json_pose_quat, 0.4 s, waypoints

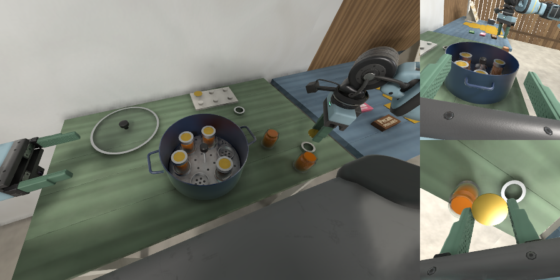R 368 -462 134, 0 0 -100, 72 -69 0, 44. L 460 203 224, 1 -100 0, -100 -1 -1, 95. Base. Camera 186 -25 498, 59 -21 -78, -34 -94 0
{"right": {"position": [0.368, -0.462, 0.134], "rotation": [0.001, -0.920, -0.392, -0.003], "gripper": 0.044}, "left": {"position": [0.460, 0.203, 0.224], "rotation": [0.495, 0.502, -0.500, 0.503], "gripper": 0.095}, "base": [0.000, 0.000, 0.000]}

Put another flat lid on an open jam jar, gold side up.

{"right": {"position": [0.369, -0.463, 0.133], "gripper": 0.039}, "left": {"position": [0.461, 0.203, 0.224], "rotation": [0.496, 0.501, -0.501, 0.502]}, "base": [-0.058, 0.014, 0.003]}
